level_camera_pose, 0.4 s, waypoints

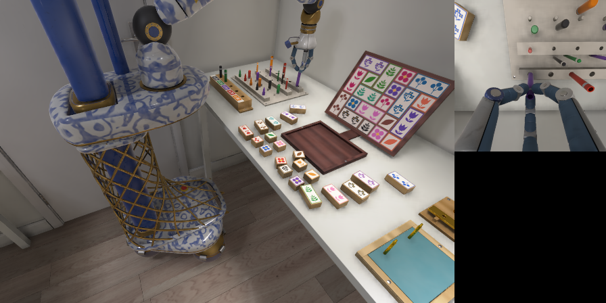R 317 406 1021, 0 100 0, 8 0 100, 7, tips 0 -11 145, 10 5 145, -11 6 145. Base. Camera 1312, -1 65 76, 100 2 0
R579601505500600500508500600007t500500500i500500500m500500500 B500500500

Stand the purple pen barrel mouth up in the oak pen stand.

R563592504500600500507500600000t500515491i481489487m520488486
